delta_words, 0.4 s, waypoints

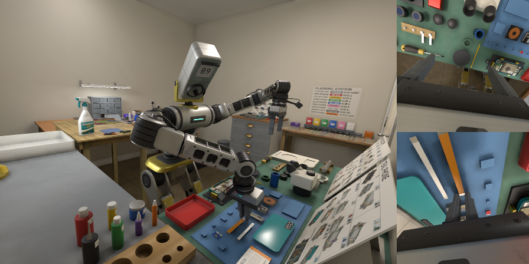R 183 408 557, 18 96 19, -73 0 68, 10. L 391 172 897, 0 100 0, -65 0 -76, 110. Base. Camera 430, 1 22 98, 100 -6 0

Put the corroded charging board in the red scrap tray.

R up 4 tipaway 0 open 15 L right 0 B500500500
